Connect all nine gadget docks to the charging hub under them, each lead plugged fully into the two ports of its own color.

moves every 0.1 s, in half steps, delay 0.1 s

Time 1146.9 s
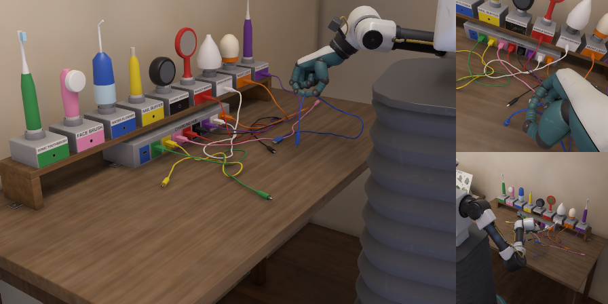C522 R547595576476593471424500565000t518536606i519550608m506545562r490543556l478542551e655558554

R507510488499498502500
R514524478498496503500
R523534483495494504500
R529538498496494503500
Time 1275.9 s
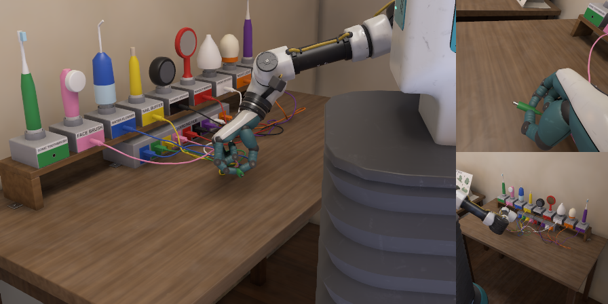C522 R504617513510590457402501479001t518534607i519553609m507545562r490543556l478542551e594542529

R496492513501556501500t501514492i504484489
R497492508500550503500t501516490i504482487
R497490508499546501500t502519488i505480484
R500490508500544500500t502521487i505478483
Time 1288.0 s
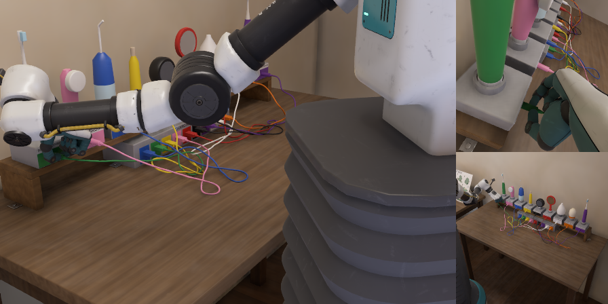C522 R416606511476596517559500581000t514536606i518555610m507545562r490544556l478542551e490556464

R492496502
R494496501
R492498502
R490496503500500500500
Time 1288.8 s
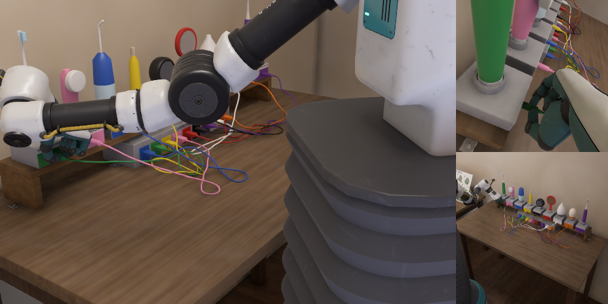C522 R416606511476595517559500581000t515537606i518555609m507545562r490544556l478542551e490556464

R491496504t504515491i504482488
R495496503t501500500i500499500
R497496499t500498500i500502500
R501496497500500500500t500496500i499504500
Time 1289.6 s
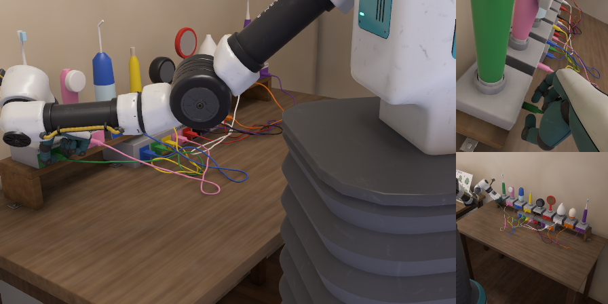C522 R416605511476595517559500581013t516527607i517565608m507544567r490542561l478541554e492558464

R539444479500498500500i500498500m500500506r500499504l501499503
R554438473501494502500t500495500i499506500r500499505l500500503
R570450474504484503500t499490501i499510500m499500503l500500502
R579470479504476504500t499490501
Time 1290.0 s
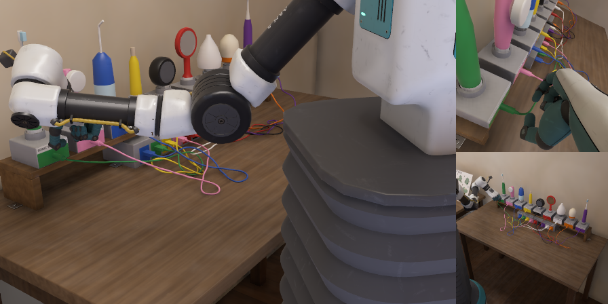C522 R424595507474595517557501582014t517527606i517567608m507544573r490540565l478540557e499564465

R590486483504468507500t499494500
R598492485504462509500l501500501
R606498488505456511500
R610498488504454513500
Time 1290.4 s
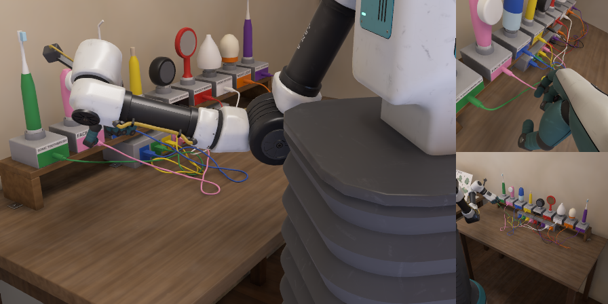C522 R442593503465593513535500594025t516519607i517575608m506544574r490540566l478540558e521576470

R607498487503456514500l500499501
R601498488502458513500
R590500489501462511500
R571500490500468509500
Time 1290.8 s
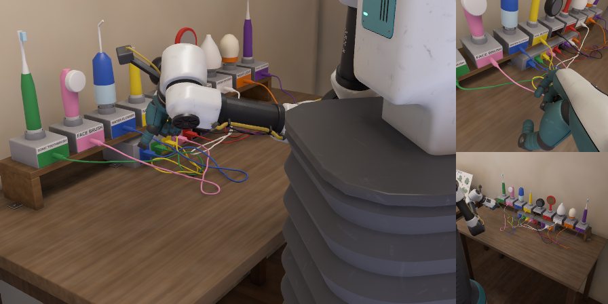C522 R465593501454589501502500600025t516519607i517575608m506544574r490540566l478539560e562574489

R551500490500478504500
R525498492499488503500
hold
hold
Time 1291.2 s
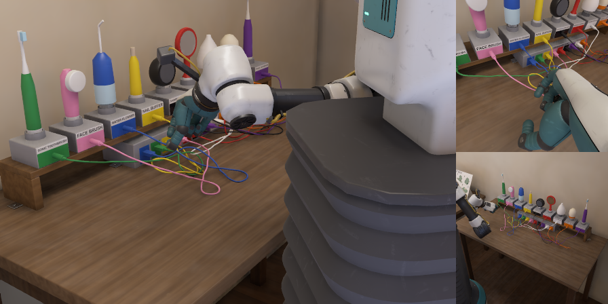C522 R472593500451587495492500600025t516519607i517575608m506544574r490540566l478539560e573566498

hold
hold
R499498498
hold
R496500497
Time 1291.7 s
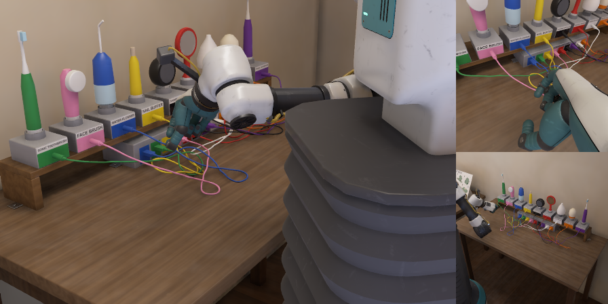C522 R472593500451587496492500600025t516519607i517575608m506544574r490540566l478539560e573566498

R496500497
hold
hold
E496500
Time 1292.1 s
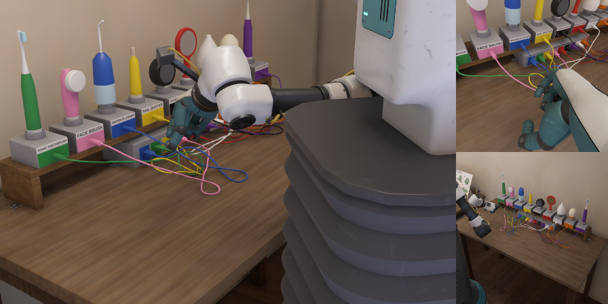C522 R472593500451587496492500600025t516519607i517575608m506544574r490540566l478539560e573566498

E476500
E446500
E418500
E406500
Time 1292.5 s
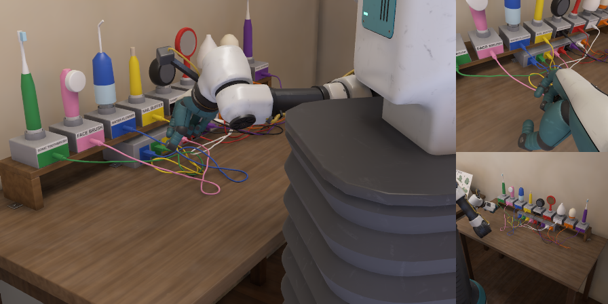C522 R472593500451587496492500600025t516519607i517575608m506544574r490540566l478539560e573566498

E418500
E447500
hold
hold
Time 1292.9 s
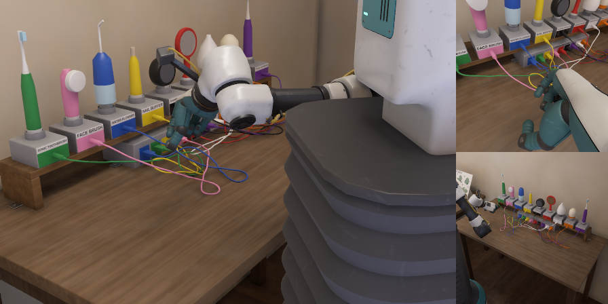C522 R472593500451587496492500600025t516519607i517575608m506544574r490540566l478539560e573566498

hold
hold
hold
hold
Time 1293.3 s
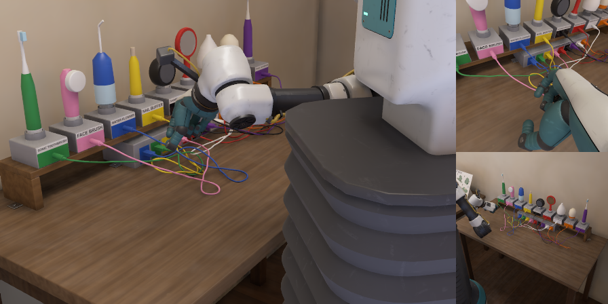C522 R472593500451587496492500600025t516519607i517575608m506544574r490540566l478539560e573566498

hold
hold
hold
hold
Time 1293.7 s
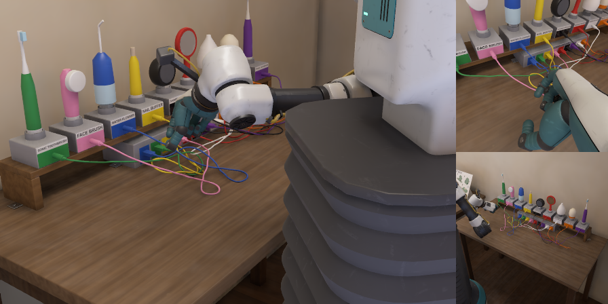C522 R472593500451587496492500600025t516519607i517575608m506544574r490540566l478539560e573566498

done
